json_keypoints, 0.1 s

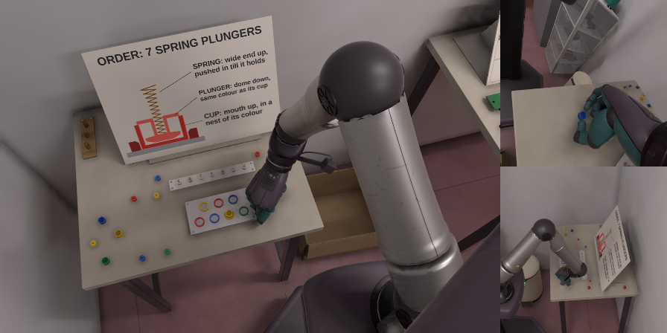R 344 207 1, 0 0 -100, -80 60 0, 12, tips 17 27 107, 17 65 108, 6 44 74, -10 40 66, -21 39 60. Base. Camera -7 271 898, 47 -3 -88, -10 -100 -2
{"arm": {"points": [343.5, 206.2, 121.1, 356.5, 196.9, 1.0, 330.6, 216.4, 1.1], "thumb": [17.0, 27.1, 106.5], "index": [17.4, 65.5, 107.6], "middle": [6.2, 43.7, 73.8], "ring": [-9.7, 40.0, 65.9], "little": [-21.3, 39.2, 59.6]}, "base": [0.0, 0.0, 0.000]}

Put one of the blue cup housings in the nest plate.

{"arm": {"points": [343.4, 206.2, 117.6, 355.0, 198.2, -2.4, 332.1, 215.4, -2.4], "thumb": [18.0, 29.0, 106.5], "index": [18.4, 60.5, 107.6], "middle": [6.2, 43.7, 74.0], "ring": [-9.7, 39.9, 65.9], "little": [-21.0, 39.2, 59.2]}, "base": [-0.2, -0.2, 0.000]}
